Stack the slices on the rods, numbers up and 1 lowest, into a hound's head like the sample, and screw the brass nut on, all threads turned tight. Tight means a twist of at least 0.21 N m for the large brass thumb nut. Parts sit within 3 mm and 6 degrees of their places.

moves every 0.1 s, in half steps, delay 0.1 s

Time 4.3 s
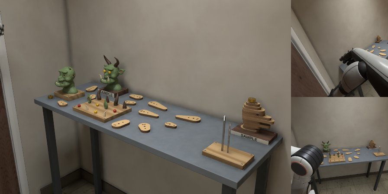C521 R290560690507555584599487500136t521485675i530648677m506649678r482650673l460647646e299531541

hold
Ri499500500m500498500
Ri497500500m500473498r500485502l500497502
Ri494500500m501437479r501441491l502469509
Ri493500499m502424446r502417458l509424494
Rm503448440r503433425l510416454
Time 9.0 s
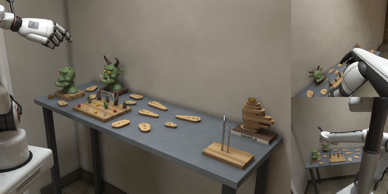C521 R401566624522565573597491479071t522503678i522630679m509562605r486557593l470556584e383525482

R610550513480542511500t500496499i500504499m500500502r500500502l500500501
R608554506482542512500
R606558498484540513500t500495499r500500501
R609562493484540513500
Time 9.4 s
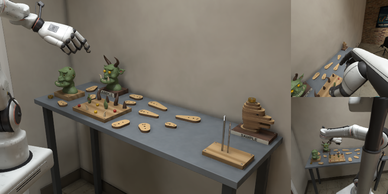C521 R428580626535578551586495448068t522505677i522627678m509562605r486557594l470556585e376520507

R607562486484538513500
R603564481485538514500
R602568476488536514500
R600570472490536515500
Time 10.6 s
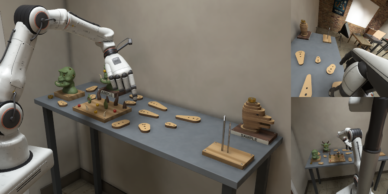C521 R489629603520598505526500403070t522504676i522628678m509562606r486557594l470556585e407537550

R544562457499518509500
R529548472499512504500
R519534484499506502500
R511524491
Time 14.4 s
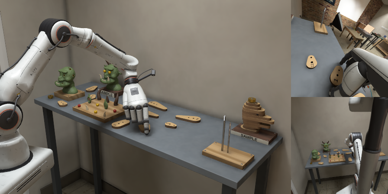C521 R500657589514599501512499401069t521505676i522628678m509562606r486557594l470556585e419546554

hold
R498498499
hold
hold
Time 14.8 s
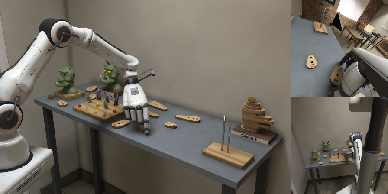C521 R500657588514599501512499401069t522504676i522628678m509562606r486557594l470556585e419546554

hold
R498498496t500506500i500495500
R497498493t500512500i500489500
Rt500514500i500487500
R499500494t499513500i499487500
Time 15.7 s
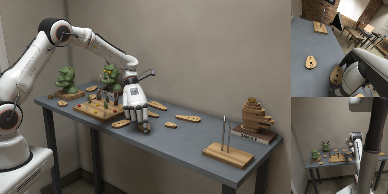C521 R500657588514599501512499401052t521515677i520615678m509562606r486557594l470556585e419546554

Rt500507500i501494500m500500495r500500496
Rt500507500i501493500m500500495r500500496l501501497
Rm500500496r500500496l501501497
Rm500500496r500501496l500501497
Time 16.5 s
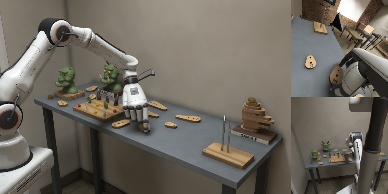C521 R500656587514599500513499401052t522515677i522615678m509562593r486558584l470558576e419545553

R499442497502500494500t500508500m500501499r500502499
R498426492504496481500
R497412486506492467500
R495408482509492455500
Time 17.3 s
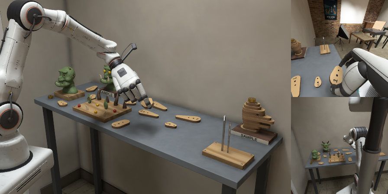C521 R503621583558580514523500403052t521516677i522615678m509564592r486560582l469559574e394525532

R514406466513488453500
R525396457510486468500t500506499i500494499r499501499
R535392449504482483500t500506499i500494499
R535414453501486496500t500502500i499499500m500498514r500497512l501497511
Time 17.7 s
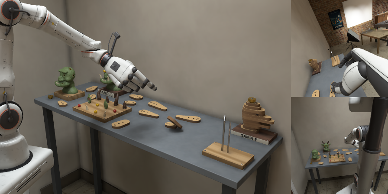C521 R507601577576560526532501405041t522524676i522607678m509564592r486560582l469559574e385521520

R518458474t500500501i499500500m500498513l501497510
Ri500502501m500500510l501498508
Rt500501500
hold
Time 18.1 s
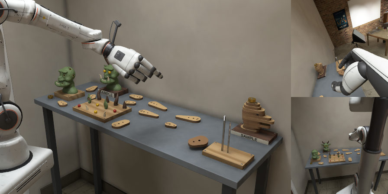C521 R512590571575558532539500408037t521526677i522606678m509562605r486557593l470555584e379520512

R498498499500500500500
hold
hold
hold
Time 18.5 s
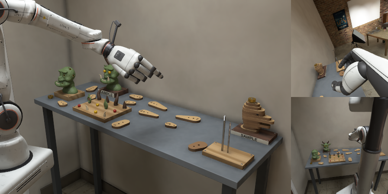C521 R511590571575558532539500408036t522527676i522607678m509562605r486557594l470555585e379520512

R500508486500502500500t500496500i500503500
R498516472500506500500t500490500i500509500
R497524459499514502500t500486500i500514500
R496528453498524503500t500486500i500514500
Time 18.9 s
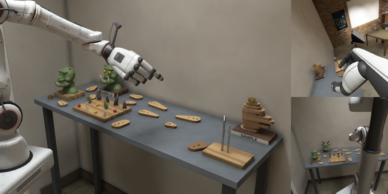C521 R511592568576558530537500407042t522523676i522611678m509562605r486557594l470555585e379520512

R495538443498538503500
R496544436499550502500t500495500
R496546436500558500500
R497544437500562500500
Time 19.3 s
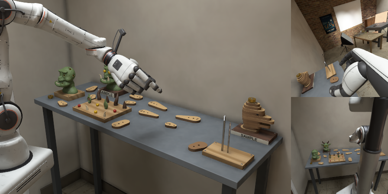C521 R511600555580560509512500401063t521509677i522624678m509562605r486557594l470555585e385521518

R499540441500560500500
R500540444498560499500
R502540445498560499500
R503542443500562500500
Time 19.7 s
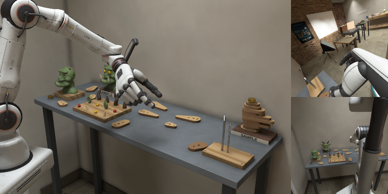C521 R510609540576560474467500405064t521508677i522624678m509562605r486557594l470555585e400526530

R505540440501562503500
R506542436502560504500
R506542429509556508500
R506542424516552511500
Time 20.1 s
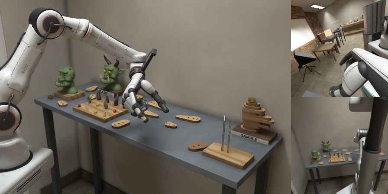C521 R510618526555562444429500430064t521508677i522624678m509562605r486557594l470555585e419537537

R506536429518542510500
R503532436514530507500
R500524451509516504500
R498516464
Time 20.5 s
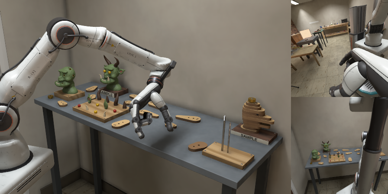C521 R510627510530572437410500457064t521508677i522624678m509562605r486557594l470555585e431544532

R495508482
hold
hold
hold
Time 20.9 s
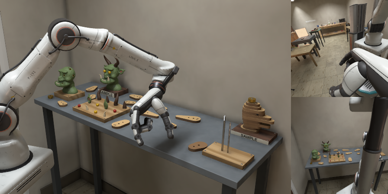C521 R510630505529573438409500459064t521508677i522624678m509562605r486557594l470555585e432544530

B501500500
B508497500
B521492500
B534487500
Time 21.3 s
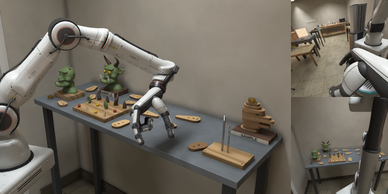C521 R512630508529573438409501458064t521508677i522624678m509562605r486557594l470555585e434544533

R501500506 B545482500
B552480500
B553480500
B550481500
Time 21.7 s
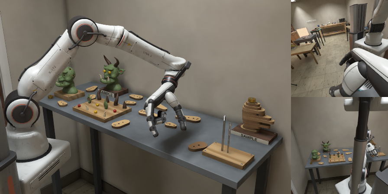C521 R527630526529573438409500458064t521508677i522624678m509562605r486557594l470555585e449544550

B541484500
B529489500
B514494500
hold
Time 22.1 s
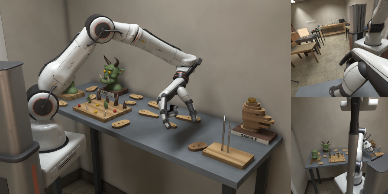C521 R537630538528573438409500459064t521508677i522624678m509562605r486557594l470555585e459544562

hold
hold
hold
hold
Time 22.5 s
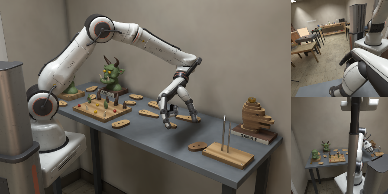C521 R536630537529573438409500458064t521508677i522624678m509562605r486557594l470555585e459544561

hold
R499498502
R505502511495500497500
R511508522489500495500
R519514535486500495500
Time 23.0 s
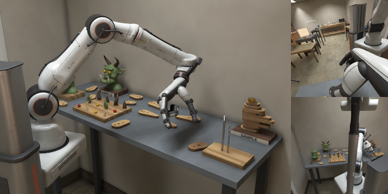C521 R537630538529572437409501459064t521508677i522624678m509562605r486557594l470555585e459544562

R528516544485500494500
R538518553
R544522560501498498500
R543526547512498504500
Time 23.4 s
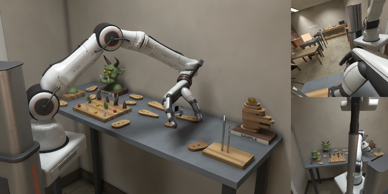C521 R545634549531565431409499459064t521508677i522624678m509562605r486557594l470555585e468558571

R535530527519498508500
R523528509515498506500
R511524498
R503512495
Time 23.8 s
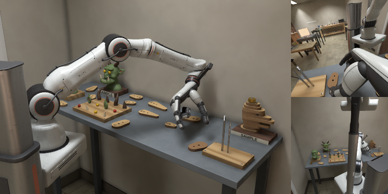C521 R551641555528573437409499459064t521508677i522624678m509562605r486557594l470555585e473566572

hold
hold
hold
R500510483502500501500
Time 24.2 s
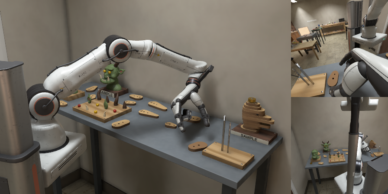C521 R552642554529573438409500458064t521508677i522624678m509562605r486557594l470555585e473565572

R501524464
R503542453
R504552456
R501548471
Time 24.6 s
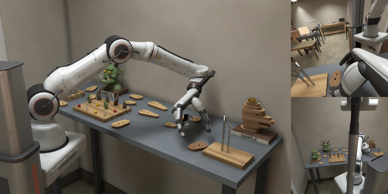C521 R553649547528573438409499458064t521508677i522624678m509562605r486557594l470555585e475567569

R497536486
R498524496500500500500
R498518499
R498510499502500501500
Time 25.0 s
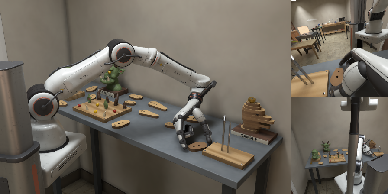C521 R553657544528573437409499459064t522508677i522624678m509562605r486557594l470555585e477570568

R497506498
Rt497500500
hold
Rt496500500i499500499
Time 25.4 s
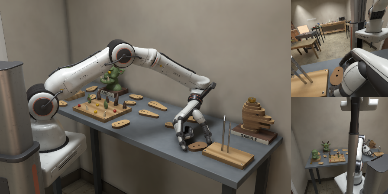C521 R553658544528573438409500458064t524508677i522624678m509562605r486557594l470555585e477570568

hold
Rt496504500i499498500
R497502498t498509500i500493500
R497500498t498512500i500487500
Rt498512500i500487500
Rt498511500i500489500
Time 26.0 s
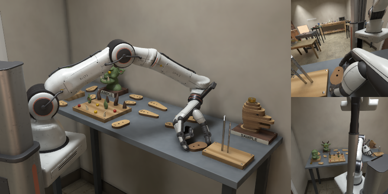C521 R553658544528574438409500458053t524515677i521615678m509562605r486557594l470555585e477569568

Rt497502500i500498500m500500499l500500499
Rt498506500i501495500m500500495r500500496l500500497
Rl501500496
Ri501494500m500500495r500500496l501501496
R498498499t498507500i500494500m500500496r500500496l501501496
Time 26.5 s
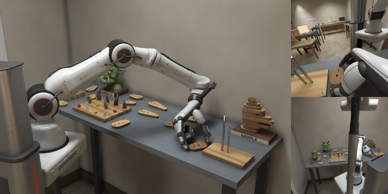C521 R553658544528574438409500458052t524515677i522615678m509562600r486557589l470556581e477569568

R498486499m500500496r500500496
R498472499505504503500t498507499m500500496r500501496l500501497
R501462498521512505500t500507499m500500496r500501496l500501497
R505462493536520508500m500500496l500501497
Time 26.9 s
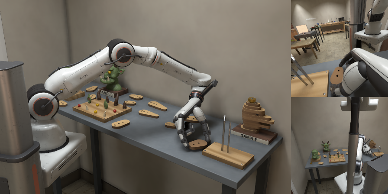C521 R553654544525576440408500460052t522516677i521615678m509562595r486557585l470557577e477569568

R507462490546526510500t501506500m500501497r499502498l500501498
R506466492552526509500
R503470492554526506500
R503474492553526505500t501506500r500501499
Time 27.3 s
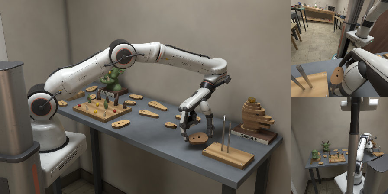C521 R554647545510595472402505481052t522516677i521615678m509563592r486559582l469558574e479568555

R505478493552526502500
R503482495553526498500
R502486497553526493500
R502490501555524492500
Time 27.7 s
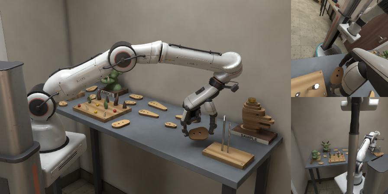C521 R555644546509599508400509503052t523515677i521615678m509563592r486560582l469558574e480566542

R501496503556524490500
R501500503554524486500
R499506504554524482500
R497510508554522479500
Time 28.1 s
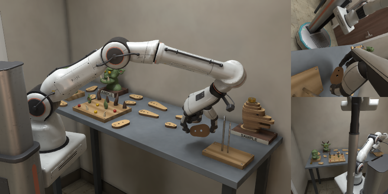C521 R557644549522587544404512525052t523515677i521615678m509563592r486560582l469558574e475559530

R497516508550522476500
R495522507550522474500
R494530505549522471500t502506500
R494534505545522470500
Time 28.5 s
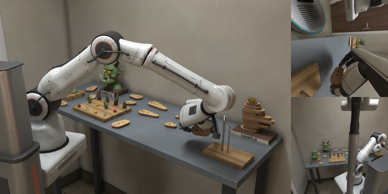C521 R558647551542564564411516543052t523515677i521615678m509563592r486560582l469558574e470554524

R494534505535518473500
R493534503524514480500
R495530504512508489500
R496520502505502496500
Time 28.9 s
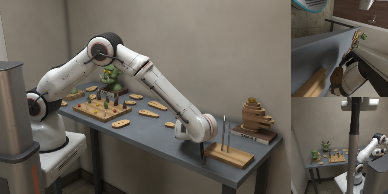C521 R558653552560538570420519558052t524515677i521615678m509563592r486560582l469558574e469555517

R498510503
hold
hold
R497498501
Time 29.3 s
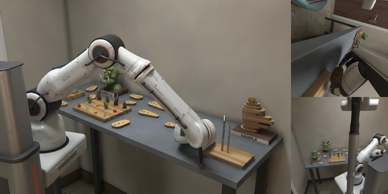C521 R558655553560538571420519558052t524515677i521615678m509563592r486560582l469558574e470556517

R497500501
R497504501
R499506502
R499504502t499506500
hold
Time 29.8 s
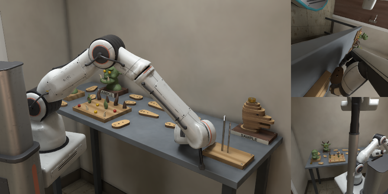C521 R558656553560538571420518558053t524515677i521615678m509563592r486560582l469558574e470557517

hold
R497500501t500505500i500495500
Rt500502500i500498500
Rt501500500i500501500
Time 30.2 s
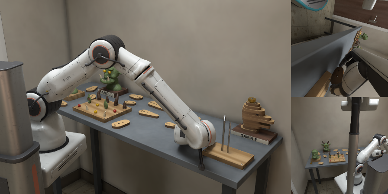C521 R558656552560538571420518558053t523515677i521615678m509563592r486560582l469558574e470557517

Rt500499500i500502500
Rt500498500i500502500
Rt500497500i500502500
Rt500494500i501506500m500499502r500499502l500499502
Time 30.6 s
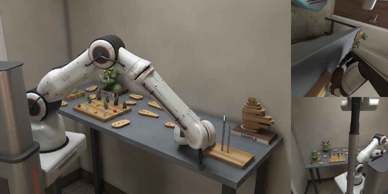C521 R558656552560538571420518558057t523513677i520618678m509563592r486560582l469558574e470557517

Rt499490500i501511500m500499507r500500504l500500504
Rt499493500m500500509r500499505l500499505
Rt499497500m500500508r500500505l500500504
Rt499500500m500499506r500501504
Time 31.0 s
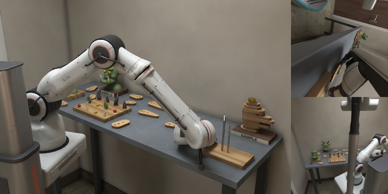C521 R558656553560538571420519558070t522504677i521628678m509563600r486559587l469557579e470556517

R498498499m500499504r500500503l501500502
R497492498r500500503l501500502
R493482495m500500501l500500502
R491466492r500499502l500499502
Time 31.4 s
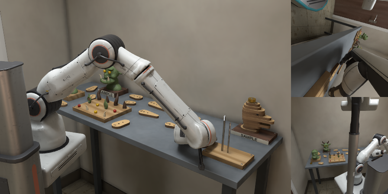C521 R558655552560538571420519558069t522504677i521628678m509561605r486559591l469557582e470556517

R489452488
R489440488r500499501l501499501
R492436490r500499501l501499501
R495442494r500499501
